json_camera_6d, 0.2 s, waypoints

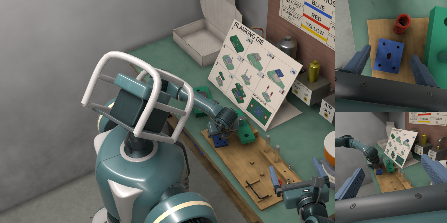R 351 155 1179, -7 -62 78, 98 -20 -7, 110. L 209 87 1687, 0 31 95, 98 -17 5, 77. Base. Camera 1275, -9 -73 -67
{"right": {"position": [0.351, 0.155, 1.179], "rotation": [-0.199, -0.761, -0.617, 0.977, -0.199, -0.070], "gripper": 0.110}, "left": {"position": [0.209, 0.087, 1.687], "rotation": [-0.178, -0.935, 0.306, 0.984, -0.170, 0.052], "gripper": 0.077}, "base": [0.000, 0.000, 0.000]}

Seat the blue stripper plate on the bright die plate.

{"right": {"position": [0.351, 0.155, 1.179], "rotation": [-0.201, -0.761, -0.617, 0.976, -0.207, -0.062], "gripper": 0.110}, "left": {"position": [0.211, 0.108, 1.706], "rotation": [-0.189, -0.935, 0.300, 0.982, -0.179, 0.060], "gripper": 0.077}, "base": [0.000, 0.000, 0.000]}
